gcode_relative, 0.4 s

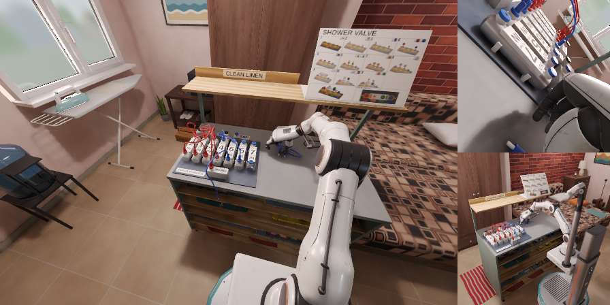R 789 51 890, 25 6 -97, 1 100 6, 44, tips 21 21 174, 21 112 176, 9 62 105, -14 57 94, -31 56 85. Base. Head 14 43. Camera 23 176 1541, 71 17 -69, 23 -97 0

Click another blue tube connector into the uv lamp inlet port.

G91 G1 X-0.1 Y0.1 Z-2.5 A0.0 B0.0 C0.0 S44.4
